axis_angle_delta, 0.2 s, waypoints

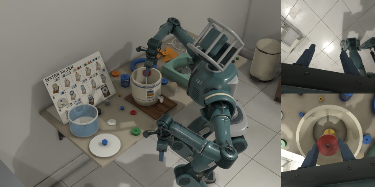R 372 -239 941, 17 -4 -98, -26 -97 0, 49. L 340 397 926, 1 0 -100, -26 -97 0, 64. Base. Camera 513 1569 2297, -4 -76 -64, -100 5 0

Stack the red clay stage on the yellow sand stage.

right position: 0.2 -0.1 -2.0; rotation: -0.12 0.00 0.99 0.5; gripper: 4.5
left position: 0.1 0.0 0.0; rotation: 0.14 0.77 -0.62 0.2
base: 0.0 0.0 0.0
